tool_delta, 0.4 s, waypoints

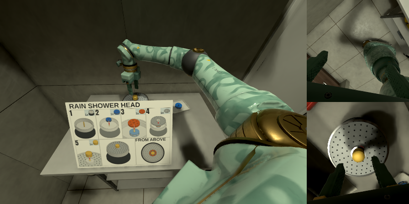R -112 359 505, 0 100 -1, 39 0 92, 52. L -470 195 -132, 0 100 0, 76 0 66, 110. Base. Head -41 42. Camera 546, 0 67 74, 100 0 0

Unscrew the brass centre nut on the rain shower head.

R501501550500500531500 L500500500
